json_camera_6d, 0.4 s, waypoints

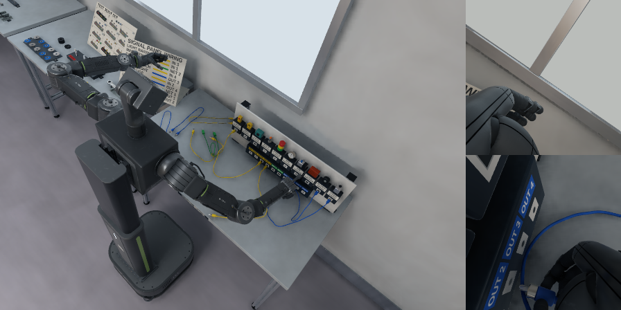R 281 170 1610, -14 -29 94, 43 84 33, 2, tips 13 28 90, 15 49 91, 5 38 53, -8 35 47, -18 35 43. L -360 -481 1569, 92 32 23, -12 78 -61, 81, tips 13 10 103, 18 -89 104, 3 -90 105, -11 -90 102, -24 -88 86. Base. Camera 1390, 13 -60 -79
{"right": {"position": [0.281, 0.170, 1.610], "rotation": [0.892, -0.451, -0.005, 0.428, 0.843, 0.327], "gripper": 0.002, "thumb": [0.013, 0.028, 0.090], "index": [0.015, 0.049, 0.091], "middle": [0.005, 0.038, 0.053], "ring": [-0.008, 0.035, 0.047], "little": [-0.018, 0.035, 0.043]}, "left": {"position": [-0.360, -0.481, 1.569], "rotation": [0.377, -0.532, -0.758, -0.117, 0.784, -0.609], "gripper": 0.081, "thumb": [0.013, 0.010, 0.103], "index": [0.018, -0.089, 0.104], "middle": [0.003, -0.090, 0.105], "ring": [-0.011, -0.090, 0.102], "little": [-0.024, -0.088, 0.086]}, "base": [0.000, 0.000, 0.000]}

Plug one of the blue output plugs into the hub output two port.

{"right": {"position": [0.290, 0.163, 1.614], "rotation": [0.897, -0.442, 0.000, 0.419, 0.849, 0.321], "gripper": 0.000, "thumb": [0.015, 0.038, 0.086], "index": [0.017, 0.039, 0.086], "middle": [0.005, 0.038, 0.053], "ring": [-0.008, 0.035, 0.047], "little": [-0.018, 0.035, 0.043]}, "left": {"position": [-0.359, -0.481, 1.569], "rotation": [0.377, -0.532, -0.759, -0.118, 0.785, -0.608], "gripper": 0.081, "thumb": [0.013, 0.010, 0.103], "index": [0.018, -0.089, 0.104], "middle": [0.003, -0.090, 0.105], "ring": [-0.011, -0.090, 0.102], "little": [-0.024, -0.088, 0.086]}, "base": [0.000, 0.000, 0.000]}
